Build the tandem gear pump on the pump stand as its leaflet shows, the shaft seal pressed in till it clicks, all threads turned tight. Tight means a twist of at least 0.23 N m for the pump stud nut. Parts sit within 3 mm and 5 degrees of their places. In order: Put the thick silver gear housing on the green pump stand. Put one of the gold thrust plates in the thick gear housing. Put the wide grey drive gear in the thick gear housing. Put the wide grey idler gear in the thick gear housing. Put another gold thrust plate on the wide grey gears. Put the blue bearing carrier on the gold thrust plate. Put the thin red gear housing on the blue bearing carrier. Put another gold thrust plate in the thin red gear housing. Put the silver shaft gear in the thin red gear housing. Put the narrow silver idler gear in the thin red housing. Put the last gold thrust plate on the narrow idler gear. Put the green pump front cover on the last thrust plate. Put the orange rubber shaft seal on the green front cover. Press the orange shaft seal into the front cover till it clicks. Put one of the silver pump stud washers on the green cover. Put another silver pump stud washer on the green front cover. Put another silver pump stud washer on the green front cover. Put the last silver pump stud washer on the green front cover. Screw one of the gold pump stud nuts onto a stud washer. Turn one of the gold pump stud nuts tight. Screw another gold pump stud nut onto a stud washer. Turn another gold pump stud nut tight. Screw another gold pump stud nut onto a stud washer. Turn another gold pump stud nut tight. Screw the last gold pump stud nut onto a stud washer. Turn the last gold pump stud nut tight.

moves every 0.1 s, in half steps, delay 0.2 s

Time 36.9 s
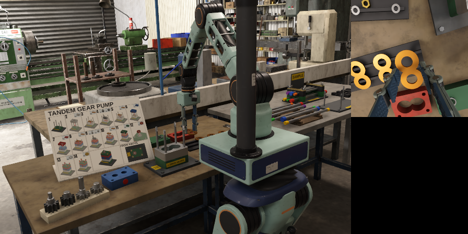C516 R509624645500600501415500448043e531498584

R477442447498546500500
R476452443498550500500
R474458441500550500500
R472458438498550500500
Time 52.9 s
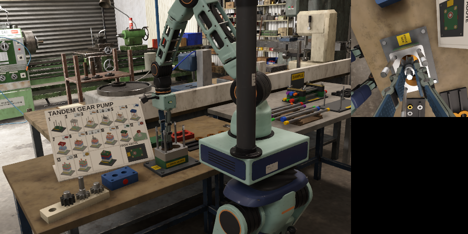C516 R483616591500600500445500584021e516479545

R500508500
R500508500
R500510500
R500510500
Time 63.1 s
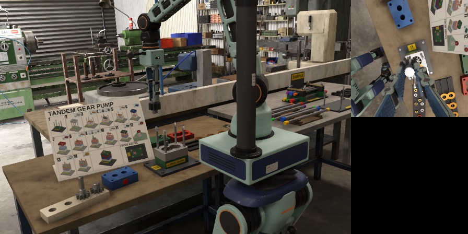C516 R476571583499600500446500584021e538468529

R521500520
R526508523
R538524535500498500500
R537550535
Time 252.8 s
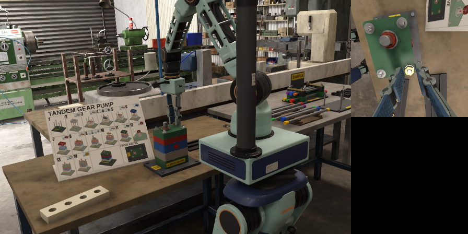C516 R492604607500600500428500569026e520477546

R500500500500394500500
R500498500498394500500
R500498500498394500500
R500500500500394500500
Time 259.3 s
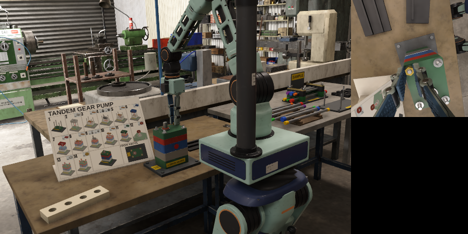C516 R493604607500600500556500417022e536476557

R500498500
R500488500
R500472500
R504452501
R512440500500498500500
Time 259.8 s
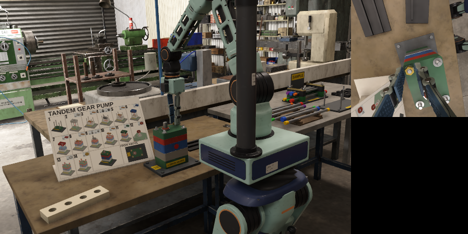C516 R492603607500600500556500417024e536476557

R526450503500496500500
R537472507
R533488508498498500500
R528498505498496500500
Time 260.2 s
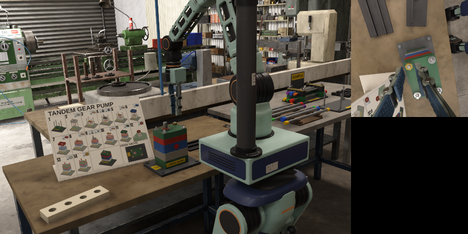C516 R495592607500600501557501418024e540472550

R537502507500494498500
R557506510500494498500
R583516515500492500500
R603530516500490500500
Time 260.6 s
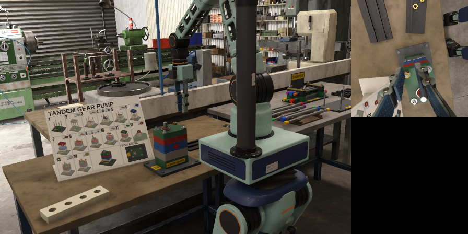C516 R503591609500600500559500420024e544471549

R604542518500490500500
R604552518500490500500
R600560518500488500500
R601564516500488498500
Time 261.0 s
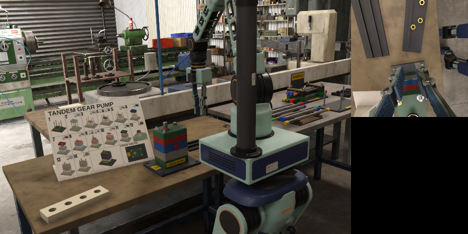C516 R523597612500600500565500424024e549471550

R597562517502490498500
R597564517502490498500
R597564517500490498500
R593568516500490500500
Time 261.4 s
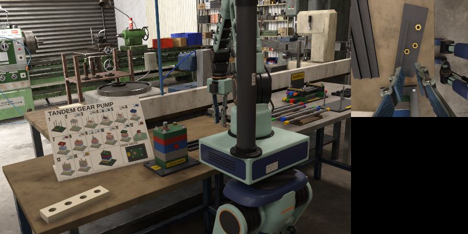C516 R545610616500600500571500430024e555475559

R569572512
R546572506502496498500
R522558504
R508538503
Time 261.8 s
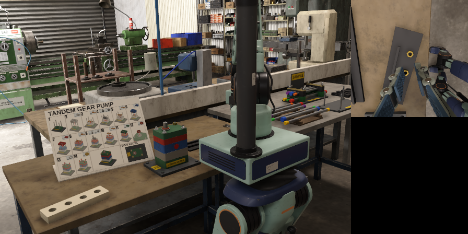C516 R564625619499600499576500434024e565482571

R502518500
hold
hold
hold
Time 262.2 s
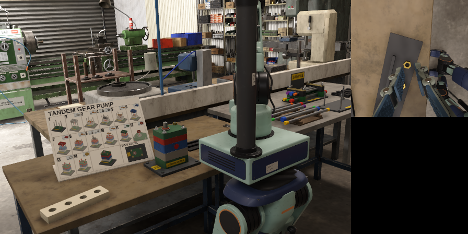C516 R567635620500600500576500435024e567488577

R497508504500498500504
R495518505
R497530506500498500500
R499536504
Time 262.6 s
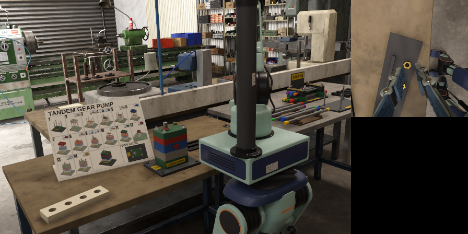C516 R567635620500600500577500436024e566488578

R500532502
R498522502
R498510502
R500504500
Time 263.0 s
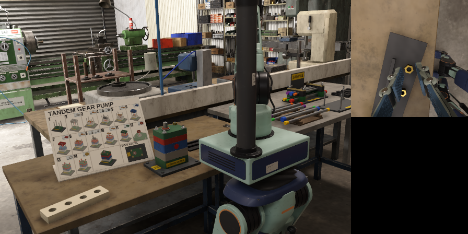C516 R566642621500600500577500436028e567493583

hold
hold
R500498500500500500485
hold
R500500500
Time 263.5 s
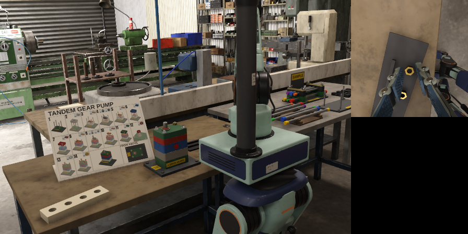C516 R566644621500600500577500436028e567494584

hold
R500498500
R500488500
R498470500500500500496
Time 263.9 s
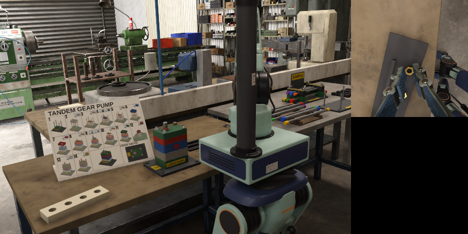C516 R566643621500600500577500436016e567494584

R496442497500498500500
R489418494500496500500
R469412482498486500500e478444431
R444412472498474500500e468446425
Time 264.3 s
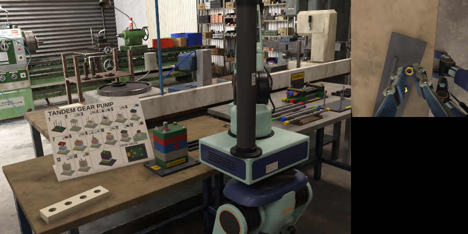C516 R566636621500600501578500437016e566489579

R426426461498466500500e468452429
R415438455498462500500
R413448454498460502500
R411448454498458502500
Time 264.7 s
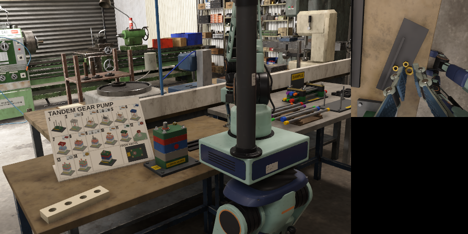C516 R555618615501600501587500451016e560477563

R411448452498460502500
R411448452498460500500
R409448451498458500500
R411452454498460502500
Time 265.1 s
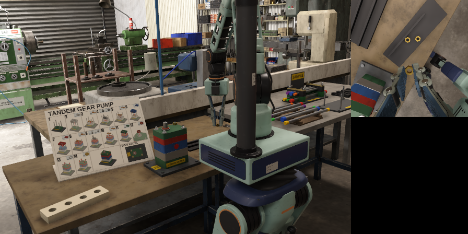C516 R536606605500600501598500479016e555471549

R407454453498458502500
R405460451498458502500
R403470448498458502500
R405480451500458502500
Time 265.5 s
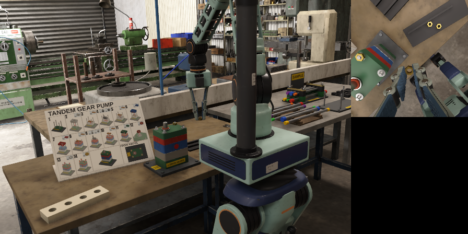C516 R517595595501600501600499510016e551468538

R407488453500458502500
R414498456498460502500
R427518463498466502500
R448538473500476502500
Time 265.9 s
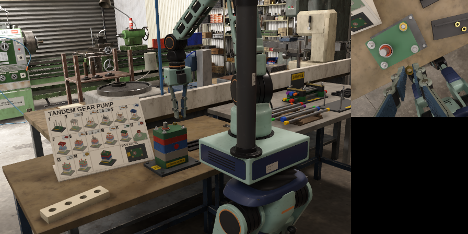C516 R496590584501600501591499540016e548467536

R470542485500488502500
R491532494500496502500
R498518500
hold
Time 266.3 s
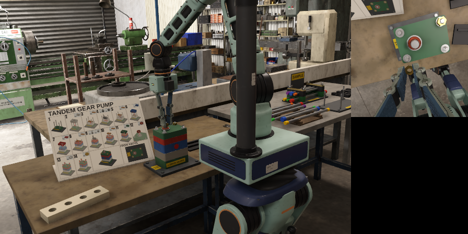C516 R484596578501600500582499557016e542470544

hold
hold
R496502510
R491504517
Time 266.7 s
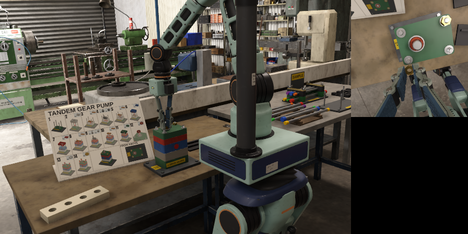C516 R484599578500600500582500558016e542471546

R489508516
R492510513
hold
hold
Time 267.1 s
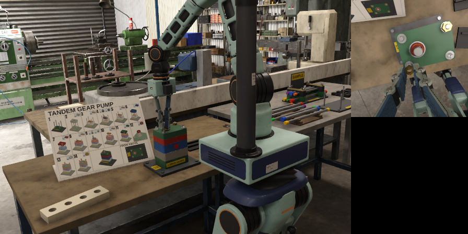C516 R482600581500600500582500557016e541472549

hold
hold
R500502500
hold
R500504500
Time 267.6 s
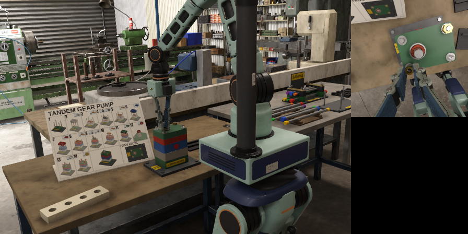C516 R482600581500600500582500557016e540472550

R500506500
R500506500
R500506500
hold
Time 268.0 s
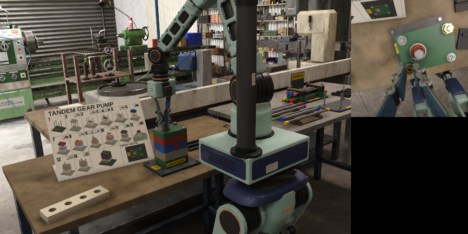C516 R482601581500600500582500557016e540473550

hold
R500500500
hold
hold
hold
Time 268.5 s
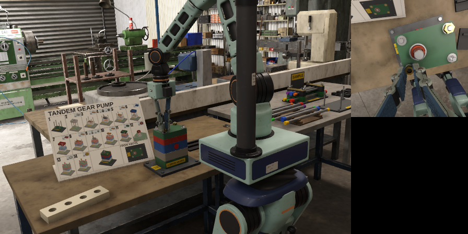C516 R482602581500600500582500557016e539473551

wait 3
R500500500500508500500
R500502500500522500500
R500504500500550500500
R500504500500578500500
R500504500500592500500
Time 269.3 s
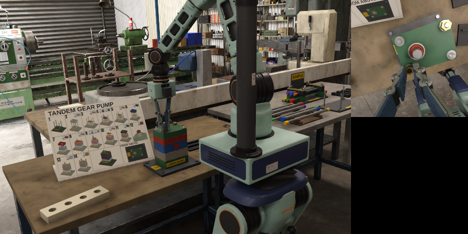C516 R482602581500600500588500547016e539473551

R500504500500596500500
R500502500500596500500
R500502500500596500500
R500502500500596500500
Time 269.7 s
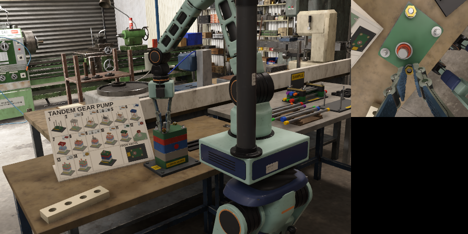C516 R482602581500600500598500481016e537472548

R500504500500596500500
R500502500500594500500
R500502500500594500500
R502502500500596500500
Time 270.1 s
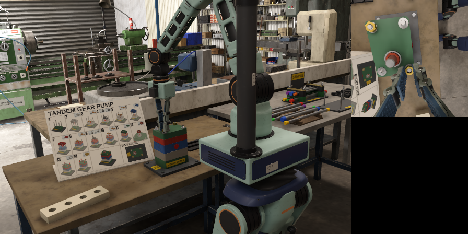C516 R482602581500600500561501421016e535472545

R502502498500596500500
R502504498500596500500
R502502498498594500500
R500502498498596500500
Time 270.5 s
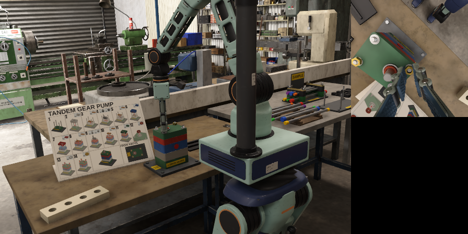C516 R482602581500600501495501400016e533472543

R500504498500594500500
R500504498500594500500
R500502498498594500500
R500502498498596500500
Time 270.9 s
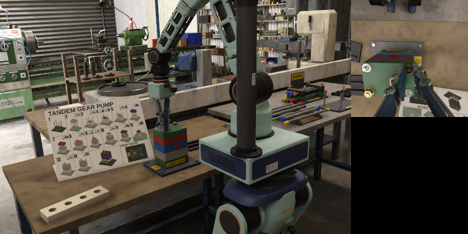C516 R482602581499600501430500428016e531472541

R500502498500594500500
R500504498500594500500
R500504498500596500500
R500502498500594500500
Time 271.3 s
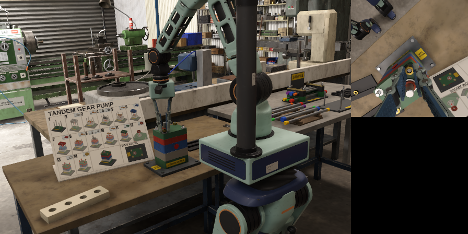C516 R482602581500600500400500493016e530472539

R500502498500596500500
R500502498500594500500
R500504498500596500500
R500502498500594500500
